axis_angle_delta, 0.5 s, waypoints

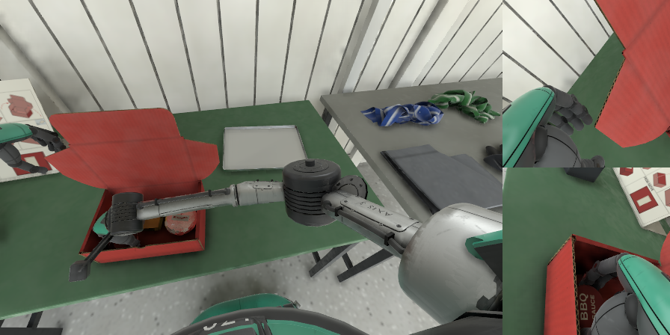R 353 263 37, -1 1 -100, 53 85 0, 44, tips 15 16 124, 24 75 126, 7 77 125, -10 42 56, -22 41 51. L 528 401 191, 14 -9 -99, -86 48 -16, 41, tips 15 -19 124, 21 -75 125, 4 -75 125, -13 -75 122, -27 -78 109. Base. Head -11 46. Camera 113 -16 559, 62 -14 -77, -20 -98 2

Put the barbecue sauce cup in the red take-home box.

right position: 0.0 -0.1 -1.6; rotation: 0.70 -0.42 -0.57 0.3; gripper: 4.7; thumb: 0.0 -0.1 0.0; index: 0.0 0.1 0.0; middle: 0.0 0.1 0.0; ring: 0.0 -0.1 0.0; little: 0.0 -0.1 0.0
left position: 0.0 0.0 0.0; gripper: 4.1; thumb: 0.0 0.0 0.0; index: 0.0 0.0 0.0; middle: 0.0 0.0 0.0; ring: 0.0 0.0 0.0; little: 0.0 0.0 0.0
base: 0.0 0.0 0.0
